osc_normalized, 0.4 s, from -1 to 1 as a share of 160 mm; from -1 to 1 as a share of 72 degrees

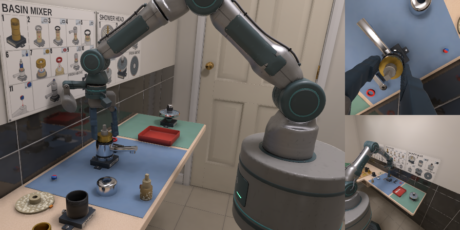R 655 -38 106, 0 0 -100, 91 40 0, 50. Base. Camera 396 845 472, 1 -95 -30, -100 -3 7

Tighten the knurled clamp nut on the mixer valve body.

[0.004, -0.028, 0.000, 0.004, 0.002, -0.144, 0.01, 0.000, 0.000, 0.000]
